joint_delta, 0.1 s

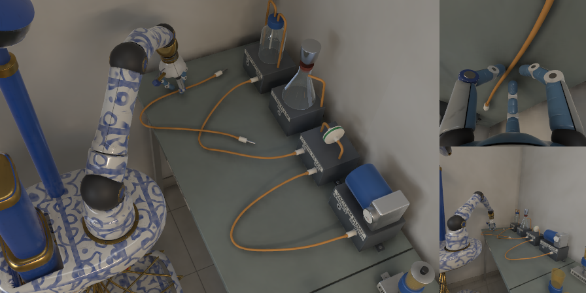R joints -53 47 0 80 -11 49 -35, 433 431 17, 16 -3 -99, -6 100 -4, 27, tips 0 -23 147, 18 11 146, -18 10 146. Torso joints 516. Base. Camera 9 -750 1440, 26 51 -82, 91 -40 4

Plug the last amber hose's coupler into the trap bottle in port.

R500496501499500504499512t500496500i507504501m494503500 B500500500
